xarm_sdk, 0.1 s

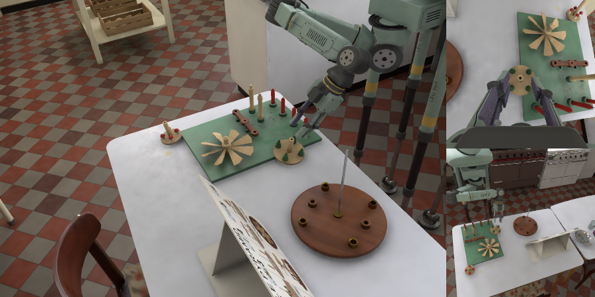R 621 84 125, 50 -24 -83, -10 -97 22, 41. Base. Camera 1193 845 846, -30 -71 -64, -89 46 -9
arm.set_servo_cartesian([621.3, 83.6, 125.2, 165.0, -30.8, 1.6])
arm.set_gripper_position(293)
base.move(0.0, 0.0, 0.0)

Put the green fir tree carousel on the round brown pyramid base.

arm.set_servo_cartesian([623.5, 83.2, 119.2, 164.8, -32.3, 1.8])
arm.set_gripper_position(225)
